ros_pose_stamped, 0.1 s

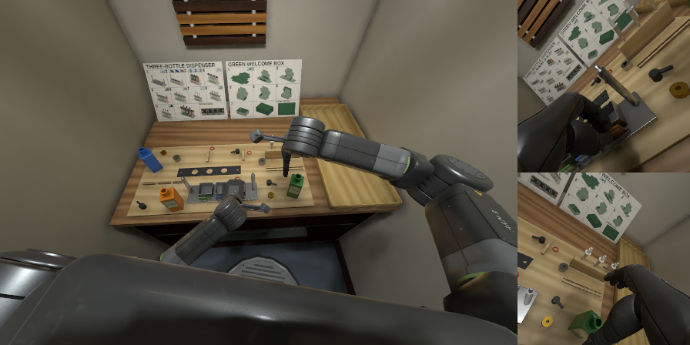R 435 -27 247, 0 0 -100, 100 0 0, 96, tips 15 -12 123, 21 106 124, 4 106 125, -13 107 122, -28 104 102. L 372 141 63, 20 13 -97, -96 -16 -21, 0, tips 15 -41 124, 23 -54 125, 6 -53 126, -10 -43 56, -22 -42 51. Base. Camera 63 11 690, 56 8 -82, 15 -99 0
right_pose: {position: {x: 0.4351, y: -0.0275, z: 0.2470}, orientation: {x: -0.707, y: -0.707, z: 0.001, w: 0.000}}
right_gripper: {position: 0.0960}
right_thumb: {thumb_x: 0.0150, thumb_y: -0.0120, thumb_z: 0.1231}
right_index: {index_x: 0.0211, index_y: 0.1056, index_z: 0.1242}
right_middle: {middle_x: 0.0040, middle_y: 0.1063, middle_z: 0.1253}
right_ring: {ring_x: -0.0125, ring_y: 0.1067, ring_z: 0.1216}
right_little: {little_x: -0.0281, little_y: 0.1044, little_z: 0.1022}
left_pose: {position: {x: 0.3715, y: 0.1410, z: 0.0631}, orientation: {x: -0.762, y: 0.637, z: -0.035, w: 0.112}}
left_gripper: {position: 0.0000}
left_thumb: {thumb_x: 0.0147, thumb_y: -0.0407, thumb_z: 0.1245}
left_index: {index_x: 0.0234, index_y: -0.0542, index_z: 0.1252}
left_middle: {middle_x: 0.0059, middle_y: -0.0535, middle_z: 0.1259}
left_ring: {ring_x: -0.0104, ring_y: -0.0434, ring_z: 0.0555}
left_little: {little_x: -0.0220, little_y: -0.0418, little_z: 0.0507}
base: {forward: 0.0000, left: 0.0000, turn_left: 0.000}

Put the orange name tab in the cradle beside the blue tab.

right_pose: {position: {x: 0.4352, y: -0.0271, z: 0.2470}, orientation: {x: -0.707, y: -0.707, z: 0.001, w: 0.000}}
right_thumb: {thumb_x: 0.0149, thumb_y: -0.0120, thumb_z: 0.1231}
left_pose: {position: {x: 0.3708, y: 0.1409, z: 0.0603}, orientation: {x: -0.762, y: 0.636, z: -0.035, w: 0.111}}
left_thumb: {thumb_x: 0.0169, thumb_y: -0.0556, thumb_z: 0.1189}
left_index: {index_x: 0.0218, index_y: -0.0475, index_z: 0.1221}
left_middle: {middle_x: 0.0057, middle_y: -0.0460, middle_z: 0.1216}
left_ring: {ring_x: -0.0106, ring_y: -0.0437, ring_z: 0.0553}
left_little: {little_x: -0.0215, little_y: -0.0418, little_z: 0.0506}
base: {forward: 0.0000, left: -0.0001, turn_left: 0.000}
